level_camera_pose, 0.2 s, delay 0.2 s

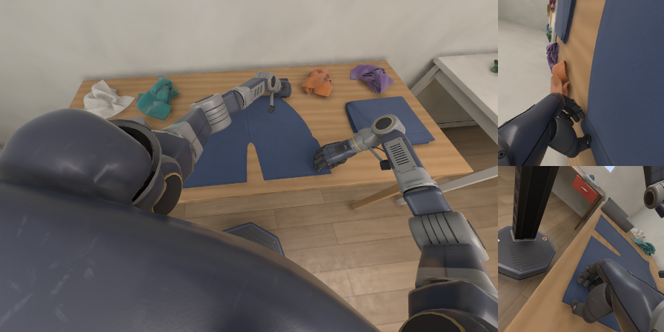R 308 604 298, 0 100 0, -99 0 -11, 31, tips 15 26 123, 21 72 125, 4 72 125, -12 70 122, -27 72 109. L 152 601 712, -11 79 60, -99 -3 -14, 32, tips 16 -25 124, 21 -72 125, 4 -73 125, -12 -70 122, -28 -71 109. Base. Head 29 63. Camera 1420, 0 89 45, 100 0 0
R577651325500600500401500489031t500500500i500500500m500500500r500500500l500500500 L538650428489579560401497486032t500500500i500500500m500500500r500500500l500500500 B500500500 E500500

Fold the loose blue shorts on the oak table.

R576652324500600500401500489000t504532488i500478495m500487497r500493500l500493500 L536651428488579560401496486000t502470491i500521495m500512497r500507500l500506500
